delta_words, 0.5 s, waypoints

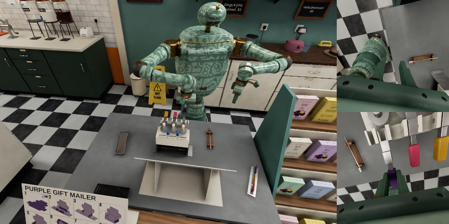R 107 654 768, 1 100 3, -99 0 13, 19. L 436 621 839, -1 100 1, -53 0 -85, 33. Base. Camera 858, 0 66 76, 100 -1 0

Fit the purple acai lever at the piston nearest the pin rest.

R left 4 down 5 near 29 tipaway 0 close 9 L right 0 B500500500
